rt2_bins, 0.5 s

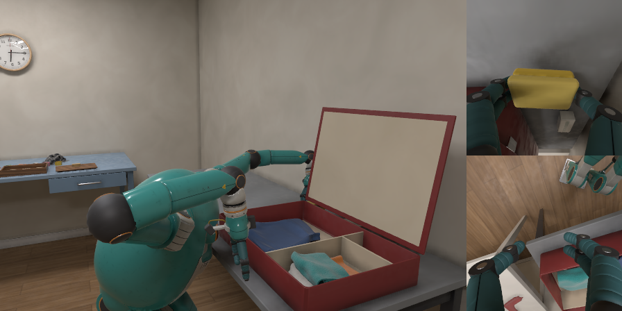R 309 -284 160, 13 5 -99, -30 96 1, 61, tips 0 -40 145, 12 39 147, -12 39 146. L 535 572 57, 13 -25 -96, 89 46 0, 86, tips 0 50 146, 12 -53 148, -12 -53 147. Base. Camera 433 -1102 608, -18 97 -18, 98 18 0

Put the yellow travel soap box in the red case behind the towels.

0 128 128 128 128 128 128 130 128 128 128 128 128 128 128 128 128 88 136 182 132 125 145 111 128 128 128 128 128 128 128 128 128 128 128 128
